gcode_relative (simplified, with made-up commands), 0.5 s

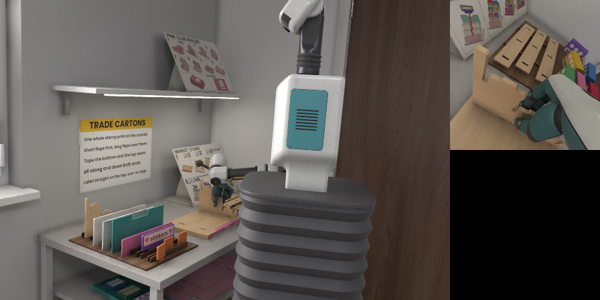R 319 -592 69, 17 0 -99, -32 -95 -5, 0, tips 16 35 124, 22 50 125, 3 50 123, -10 43 55, -22 42 50. Base. Camera 21 1160 575, 15 -98 -15, -98 -17 6

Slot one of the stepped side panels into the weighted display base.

G91 G1 X-0.8 Y0.1 Z-9.7 A-0.4 B-1.0 C-0.2 S0.0
